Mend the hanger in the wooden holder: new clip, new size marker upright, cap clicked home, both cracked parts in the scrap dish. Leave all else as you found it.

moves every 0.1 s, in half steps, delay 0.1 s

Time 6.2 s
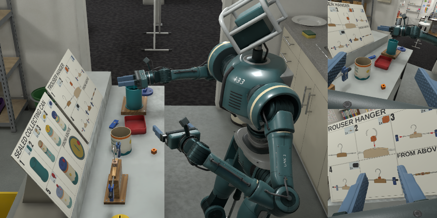C529 R451716685402506483483505598047e565726738 L506705574456516588590512542097e594726498

L442538554441492502460
L426544568432492501460e357470526
L416550575428494499500
L413554577428496497500
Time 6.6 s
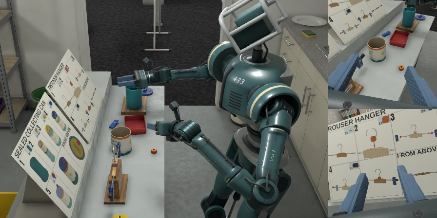C529 R451716685402506483483505598047e565726738 L494713586452549573588529539066e566719503

L413556577429498494500
L413560577427500491500
L414564575428504488500
L420568565431506486500
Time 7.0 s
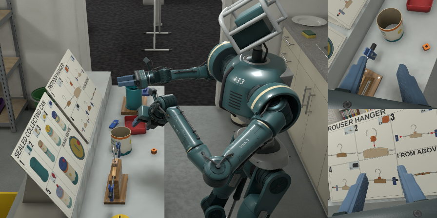C529 R451716685402506483483505598047e565726738 L475725602455581538589540521048e536708527

L432570552438506485500
L454560533452504488500
L473546517469504491500
L488526503484502494500
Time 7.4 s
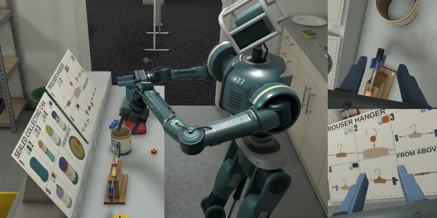C529 R451716686402506483483505598047e565726738 L463737611464593504593536502048e526700550

hold
L501500502
hold
hold
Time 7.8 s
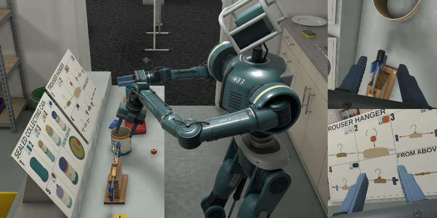C529 R451716685402506483483505598047e565726738 L462739611466594500594534500048e526700552

hold
L492518497500500500483e500500500
L484534494500498500500
L480546494498498501500
L481550498
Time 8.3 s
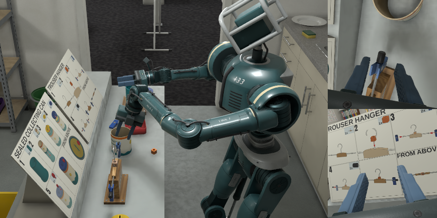C529 R451716685402506483483505598047e565726738 L460744611466594500594534501032e526702553

L485546501
L487536500
L491522500
L496510500
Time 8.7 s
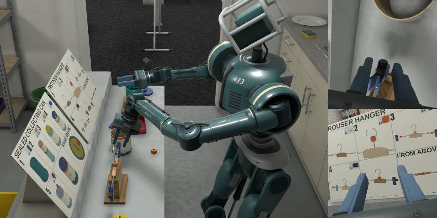C529 R451716685402506483483505598047e565726738 L456753610466594499594534501031e527705556

hold
hold
L500500500500500500468
hold
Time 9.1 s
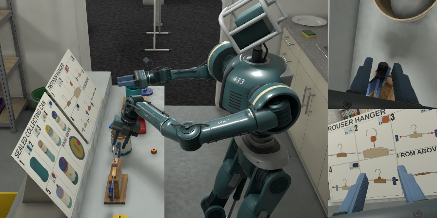C529 R451716685402506483483505598047e565726738 L456753611465594499594535500031e527705556

hold
hold
hold
hold
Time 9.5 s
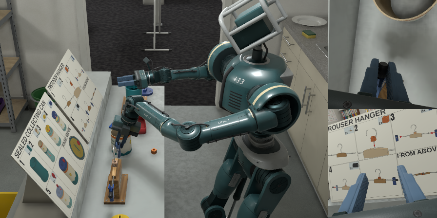C529 R451716685402506483483505598047e565726738 L456753610465594499594535500013e527705556

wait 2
L500500504
L500500509
L501500515
R501500497 L500498524
R504498480 L499500525
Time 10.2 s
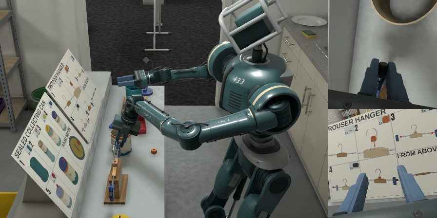C529 R451716685402506483483505598047e565726738 L456753613466594499594534500013e526705559

R507498455 L502496523
R512496419500498500500 L517482512
R516496390494492496500e449544453 L532466498e499488470
R520496375478470486500 L546456476
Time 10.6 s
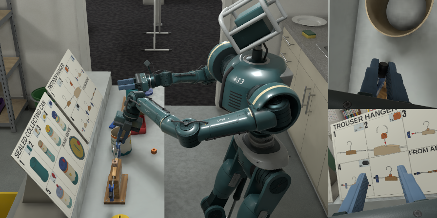C529 R454715666403508478479509597047e558733732 L461748615465594499594535500013e526704558

R522500370461444474500 L557454453
R524504373454432464500 L562462426
R525506377453434458500 L563470404e531500390
R524508384463444456500 L560484385e543498382
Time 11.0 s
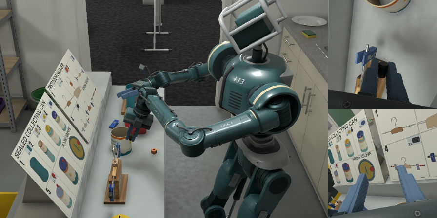C529 R458716643423515438449542575047e545723735 L472741602464593499593536500013e530703539

R522510392476454454500e417444489 L556492376
R519516396494468450500e412474460 L551504369
R516524395510480446500 L547512367501500497500
R514532405530494452500 L542522365
